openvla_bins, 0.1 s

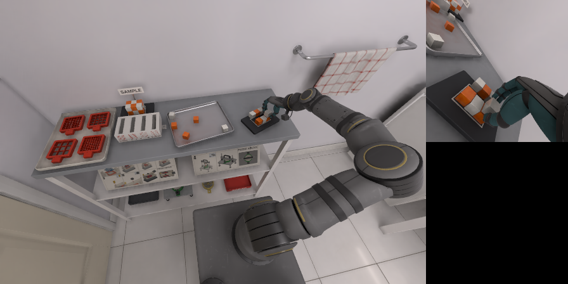R 252 -137 768, -9 44 89, -52 -78 33, 32, tips 12 16 104, 18 60 106, 3 61 106. Base. Camera 595, 0 -59 -81

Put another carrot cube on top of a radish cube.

128 128 128 128 128 128 123 128 129 128 128 128 128 128 128 128 128 128 128
